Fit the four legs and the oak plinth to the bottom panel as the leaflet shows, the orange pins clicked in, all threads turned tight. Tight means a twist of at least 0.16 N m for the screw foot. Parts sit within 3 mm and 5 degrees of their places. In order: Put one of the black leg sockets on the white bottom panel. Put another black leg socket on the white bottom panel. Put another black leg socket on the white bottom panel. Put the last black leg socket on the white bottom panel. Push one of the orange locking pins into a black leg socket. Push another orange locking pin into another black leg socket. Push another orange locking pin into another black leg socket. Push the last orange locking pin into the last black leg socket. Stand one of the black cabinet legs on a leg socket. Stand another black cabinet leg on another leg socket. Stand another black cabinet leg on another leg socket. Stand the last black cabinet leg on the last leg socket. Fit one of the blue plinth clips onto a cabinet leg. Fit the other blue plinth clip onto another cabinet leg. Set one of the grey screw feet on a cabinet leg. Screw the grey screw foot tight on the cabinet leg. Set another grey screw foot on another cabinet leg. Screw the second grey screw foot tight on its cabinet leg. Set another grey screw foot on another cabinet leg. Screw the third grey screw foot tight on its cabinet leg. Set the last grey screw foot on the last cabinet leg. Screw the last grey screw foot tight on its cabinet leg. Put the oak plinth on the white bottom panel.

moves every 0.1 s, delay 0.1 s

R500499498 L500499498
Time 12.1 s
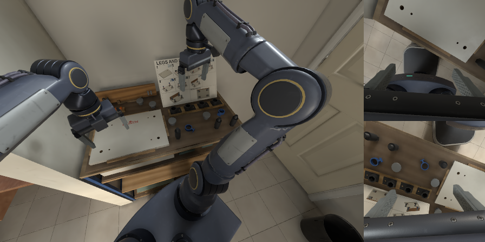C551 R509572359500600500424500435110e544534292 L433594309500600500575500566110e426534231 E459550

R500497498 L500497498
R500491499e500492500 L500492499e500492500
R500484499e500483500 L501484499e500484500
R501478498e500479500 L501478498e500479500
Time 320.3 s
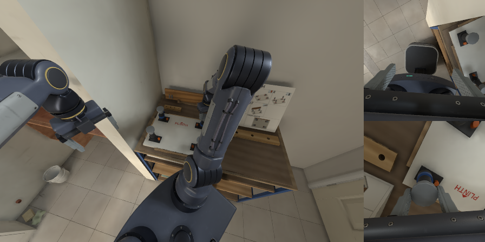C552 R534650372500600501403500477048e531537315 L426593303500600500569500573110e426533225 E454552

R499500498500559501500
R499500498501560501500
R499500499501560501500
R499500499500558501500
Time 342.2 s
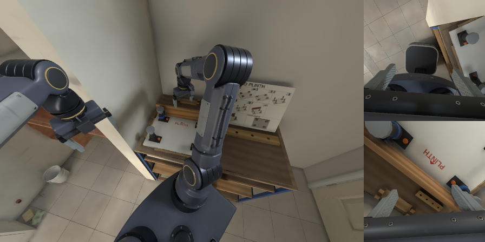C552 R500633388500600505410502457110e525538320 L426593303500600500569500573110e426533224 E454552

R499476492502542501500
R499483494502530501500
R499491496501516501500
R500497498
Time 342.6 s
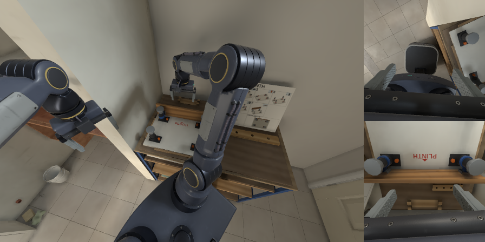C552 R499623385502600509403500523110e527536313 L426593303500600500569500573110e426533225 E454552

hold
R500499499500500500500
hold
R500499498
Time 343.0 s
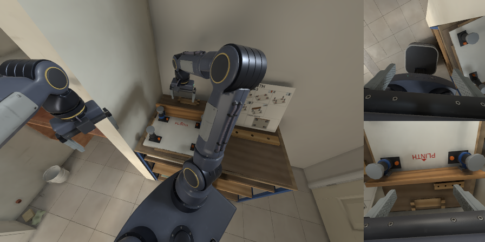C552 R499623385502600508403500524110e527536313 L426593303500600500569500573110e426533224 E454552

hold
hold
hold
hold
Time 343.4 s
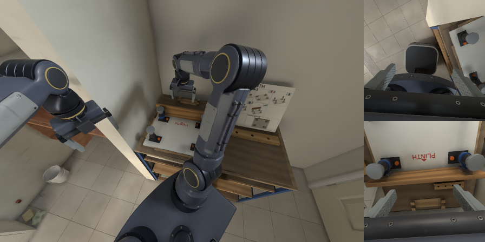C552 R499623385502600508403500524110e527536313 L426593303500600500569500573110e426533224 E454552

hold
hold
hold
hold
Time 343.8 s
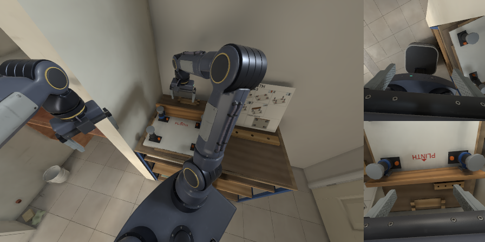C552 R499623385502600508403500524110e527536313 L426593303500600500569500573110e426533224 E454552

done
